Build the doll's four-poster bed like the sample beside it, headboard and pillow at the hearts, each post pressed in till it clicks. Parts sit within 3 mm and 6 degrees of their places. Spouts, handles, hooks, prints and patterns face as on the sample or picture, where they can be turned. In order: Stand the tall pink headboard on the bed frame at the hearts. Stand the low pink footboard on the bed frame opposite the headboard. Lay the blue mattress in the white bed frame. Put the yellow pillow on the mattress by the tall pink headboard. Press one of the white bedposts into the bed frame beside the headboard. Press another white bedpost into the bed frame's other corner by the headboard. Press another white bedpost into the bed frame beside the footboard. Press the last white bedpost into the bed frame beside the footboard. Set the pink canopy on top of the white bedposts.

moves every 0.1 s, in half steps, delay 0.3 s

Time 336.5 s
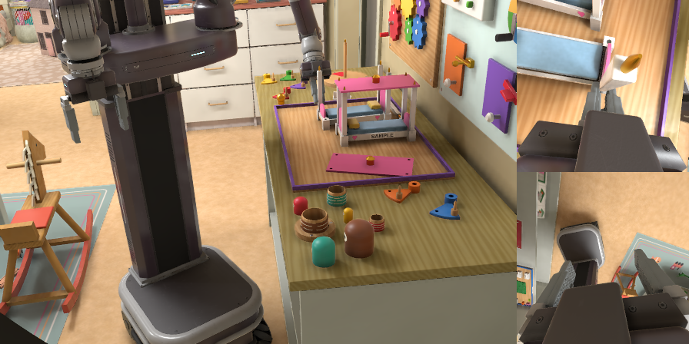C527 R413604516500600501415500447094e404483543 L544650665505580441400500492011e518543677

L497500497500500500513
hold
hold
hold
hold
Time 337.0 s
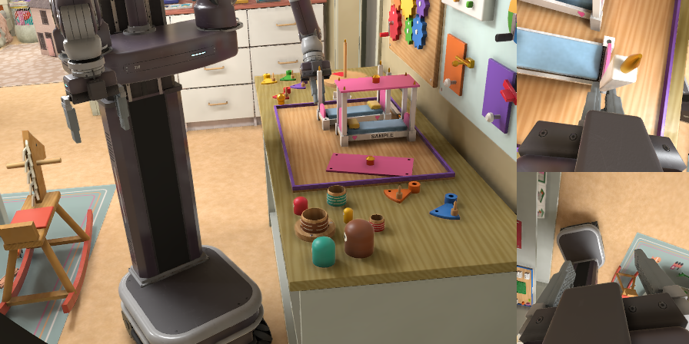C527 R413604517500600501415500447094e404483543 L544650665505580441400500492011e518542677

L498498499
hold
L498492506
L497484514
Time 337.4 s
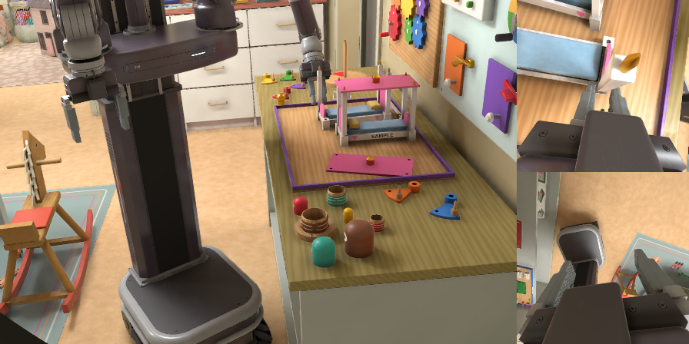C527 R413604516500600501415500447094e404483543 L544650665505580441400500492024e518542677

L495468526
Re500498500 L491450535501500498500e491458518
Re498502506 L488428532504500495500e485434512
Re499502504 L485410522505500493500e475416497
